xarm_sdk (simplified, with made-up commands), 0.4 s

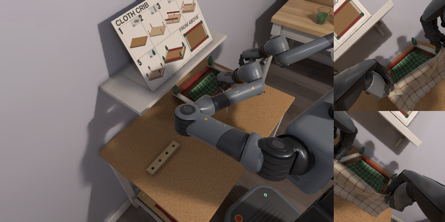R 552 -217 183, 8 1 -100, 98 17 8, 0, tips 17 40 122, 24 56 124, 6 54 123, -14 42 57. L 519 -37 183, 8 4 -100, -98 -18 -8, 0, tips 17 -43 122, 24 -53 124, 6 -54 124, -14 -42 57. Base. Camera -42 614 1058, 55 -32 -77, -59 -80 -9
right.set_servo_cartesian([551.8, -216.8, 182.6, 175.6, 0.5, 100.1])
right.set_gripper_position(0)
right.move_thumb(17.2, 40.4, 121.7)
right.move_index(24.3, 55.7, 124.3)
right.move_middle(5.6, 54.1, 123.0)
right.move_ring(-13.5, 42.5, 56.9)
left.set_servo_cartesian([518.6, -37.0, 183.0, -175.3, 1.2, -79.7])
left.set_gripper_position(0)
left.move_thumb(17.2, -42.9, 121.6)
left.move_index(24.0, -52.8, 123.6)
left.move_middle(5.6, -53.7, 123.7)
left.move_ring(-13.5, -42.4, 56.6)
base.move(0.0, 0.0, 0.0)

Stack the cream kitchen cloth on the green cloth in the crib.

right.set_servo_cartesian([560.0, -204.4, 183.8, 175.1, 0.3, 99.7])
right.set_gripper_position(1)
right.move_thumb(18.5, 48.0, 118.9)
right.move_index(24.3, 50.2, 122.3)
right.move_middle(5.6, 51.9, 121.9)
right.move_ring(-13.4, 42.5, 57.0)
left.set_servo_cartesian([528.0, -24.5, 184.3, -174.9, 1.4, -80.2])
left.move_thumb(18.3, -50.1, 118.8)
left.move_index(24.1, -48.4, 121.9)
left.move_middle(5.6, -49.7, 121.6)
left.move_ring(-13.3, -41.7, 57.0)
